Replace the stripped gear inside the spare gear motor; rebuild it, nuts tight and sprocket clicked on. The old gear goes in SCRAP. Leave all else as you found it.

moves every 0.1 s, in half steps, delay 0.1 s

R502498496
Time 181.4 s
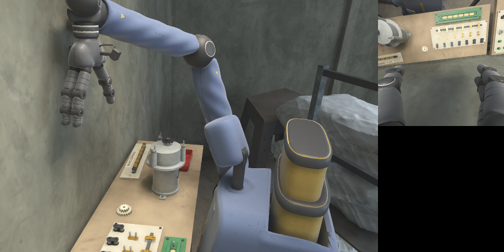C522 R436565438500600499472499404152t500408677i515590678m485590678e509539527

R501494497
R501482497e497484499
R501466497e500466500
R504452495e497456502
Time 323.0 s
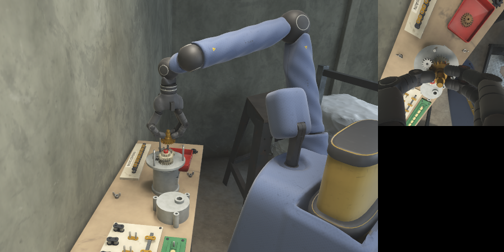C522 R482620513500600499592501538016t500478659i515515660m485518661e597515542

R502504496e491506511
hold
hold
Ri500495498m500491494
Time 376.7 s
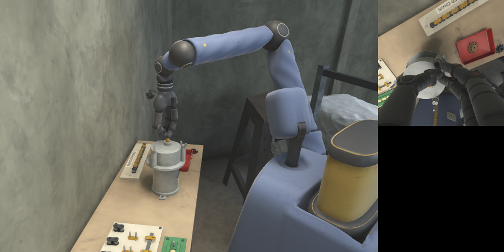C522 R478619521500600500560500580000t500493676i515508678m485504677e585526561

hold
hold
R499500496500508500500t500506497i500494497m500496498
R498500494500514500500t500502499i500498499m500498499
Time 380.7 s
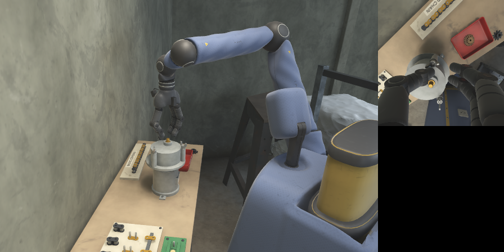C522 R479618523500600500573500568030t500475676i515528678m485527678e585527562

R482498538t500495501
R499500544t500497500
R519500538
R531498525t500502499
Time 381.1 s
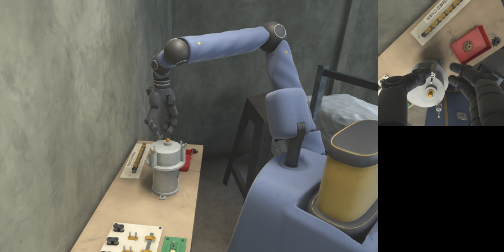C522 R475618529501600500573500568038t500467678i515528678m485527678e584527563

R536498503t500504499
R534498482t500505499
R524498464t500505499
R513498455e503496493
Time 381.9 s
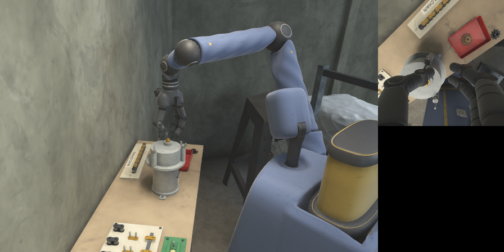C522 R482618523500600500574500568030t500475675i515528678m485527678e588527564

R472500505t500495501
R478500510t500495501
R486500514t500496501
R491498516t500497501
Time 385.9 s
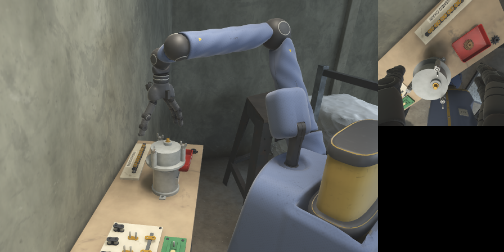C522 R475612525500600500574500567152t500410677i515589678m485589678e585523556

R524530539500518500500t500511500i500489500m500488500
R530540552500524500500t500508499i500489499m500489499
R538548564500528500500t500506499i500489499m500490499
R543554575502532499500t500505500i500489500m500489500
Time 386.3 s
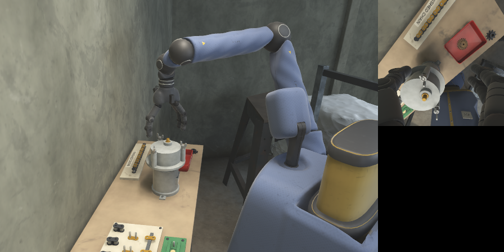C522 R480620535500600499583500556126t500424677i515573678m485572678e588527565

R548562581502536499500t500506500i500488500m500487500
R547564584501536502500t500508500i500487500m500487500e544540572
R547564584501536502500t500509500i500488500m500488500e554524548
R550562585502538499500t500509500i500488500m500488500e555518535
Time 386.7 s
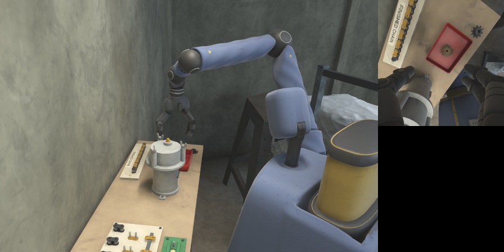C522 R490634553500600499595501533103t500432677i515558678m485557678e597535581

R550562582502536499500t500509500i500488497m500488495e550528546
R548564586502530499500t500509500i500488492m500488490e546540558
R547564584500520500500t500510500i500487486m500487484e544542555
R545560578t500510500i500488486m500488487
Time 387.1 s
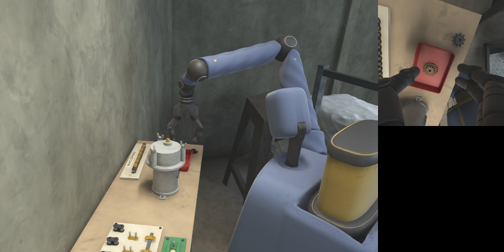C522 R500648572500600499600500509076t500443677i515542672m485541671e608541591

R539550565t500511495i500489490m500489492
R532540555t500512489i500490496m500491498
R525532544t500512484m500495499
R520524533t500512487m500497500
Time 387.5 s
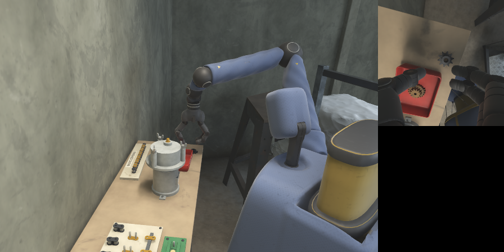C522 R508659586500600499600500507047t500458669i515528661m485527660e616549600

R512514518t500509492
Rt500507497
Rt500505500
R501496497t500494503i500499499m500499499
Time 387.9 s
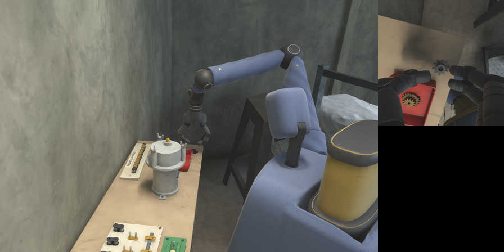C522 R511662590500600499600500507033t500470658i515526660m485526660e619552602

Rt500502500i500500499m500499500
Rt500503499m500500501
R499502498m500501500
R498518497
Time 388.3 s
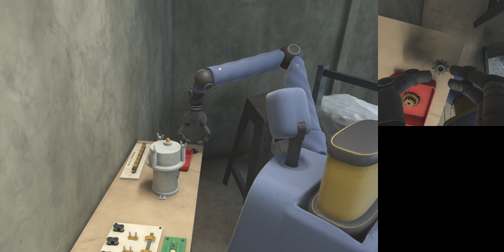C522 R511662590500600499600500507031t500471659i515525660m485525660e619552602

R498534497e491514511
R501538497
R501532497
R502522499
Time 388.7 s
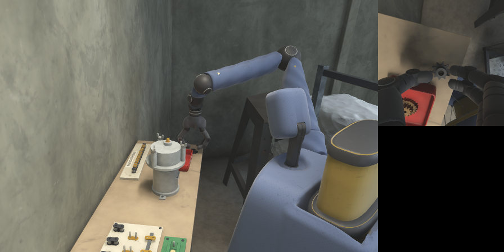C522 R511669589500600499600500507031t500473659i515525660m485526660e617554604

R499514498
Rm500499500
R501500497
hold
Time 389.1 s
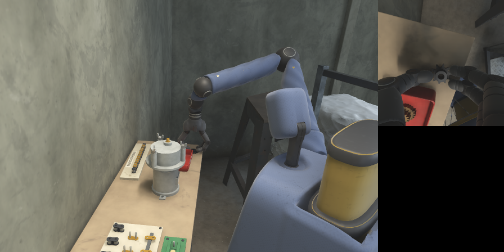C522 R510672590500600499600500507030t500473659i515525660m485526660e616556606

R501498497t500505500i500496500m500495500
hold
Ri500496500m500495500
Rt500503500i500496500m500495500
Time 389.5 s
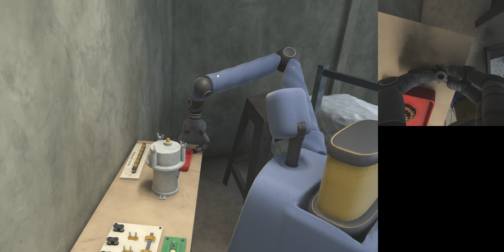C522 R511672590500600499600500507022t500477659i515522660m485522660e616556606

Rt500503500i500496500m500495500
Rt500503500i500496500m500495500
Rt500498500i500496501m500501500
Ri500496501m500501500
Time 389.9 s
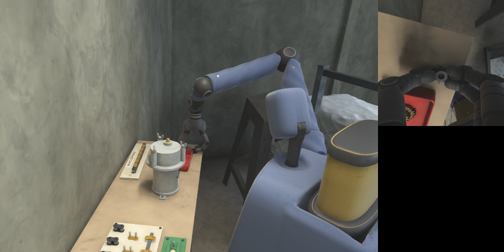C522 R511672590500600499600500507017t500478659i515518660m485518661e616556606

Ri500495500
Ri500495500
Rt500502500i500499500m500499500
Rt500505499i500499499m500497499
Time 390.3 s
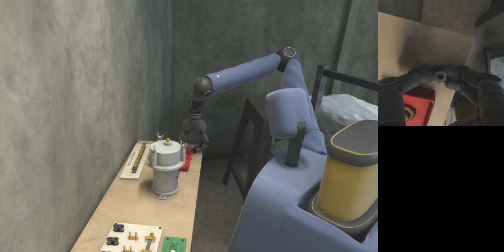C522 R511672590500600499600500507017t500476659i515514661m485519660e616556606

Rt500507497i500498498m500496498
Ri500496497m500496498
Rt500506497i500495497m500496498
Rm500495498
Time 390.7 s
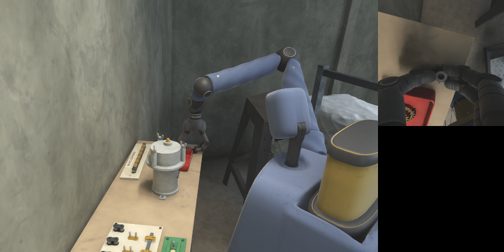C522 R511672590500600499600500507015t500479658i515514660m485518660e616556606

Rt500507497i500494497m500494497
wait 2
R501484497
R499462496
R498440489502496499500
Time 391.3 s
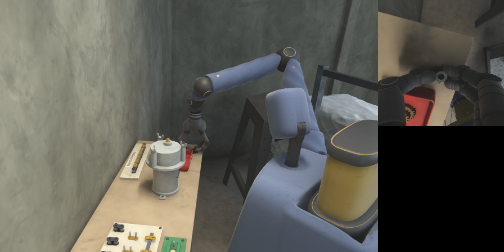C522 R511671590500600499600500507014t500479658i515514660m485518660e617555605

R493424478502492499500e505462468
R485414460500490500500i500493496m500493497e499456460
R479410440500488500500t500508497i500492496e491454455
R472416422500486500500t500509496i500491495m500491496e480456453
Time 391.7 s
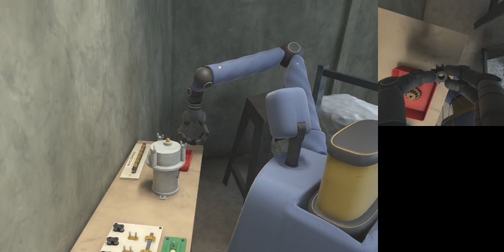C522 R509656585500600500599500512014t500479658i515514660m485518660e618548599

R467424409500486500500e469458451
R465430401500486500500t500508496e465462451
R463434399500488500500e462464451
R463436399499488498500e461466449
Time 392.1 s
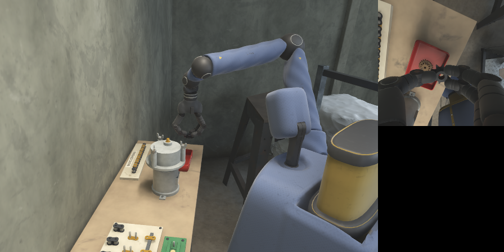C522 R502640567500600500598500522014t500480658i515514660m485518661e612538587

R465436398499486498500e463468448
R462436398498486501500e463468445
R462436398498486501500
R463438399498486501500
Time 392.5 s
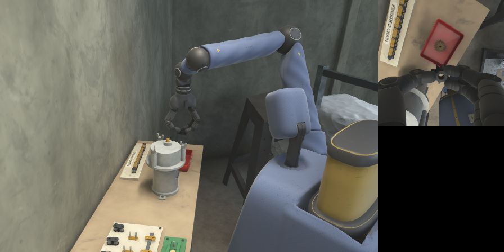C522 R495627546500600501595500531014t500480658i515514660m485518661e604530575

R463438399499486498500
R467442404499488498500
R470452412498490501500e469478444
R475474427498490501500
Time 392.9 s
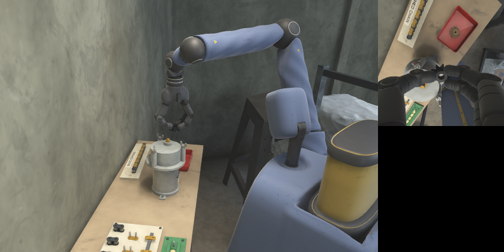C522 R487614525501600501591499541014t500480658i515514660m485518661e595523560

R480498441498492501500
R484520462498494501500
R492532481
R499526491500498500500
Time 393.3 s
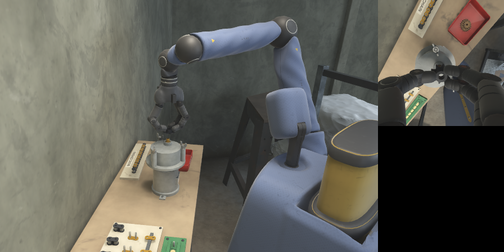C522 R482613513500600500589500546014t500480658i515514660m485518661e589522554

hold
R501500497
hold
hold
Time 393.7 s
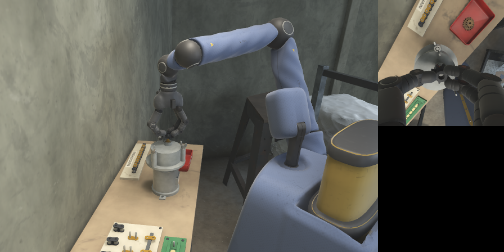C522 R482616512500600500588500547014t500480658i515514660m485518661e588523556

hold
R499502498
R498506497
R498510497
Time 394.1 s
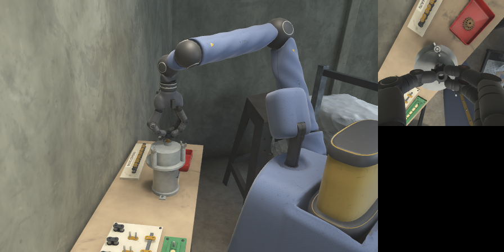C522 R482616512500600500588500547014t500480658i515514660m485518661e587523557

R501512497
R501512497
R501510497
hold
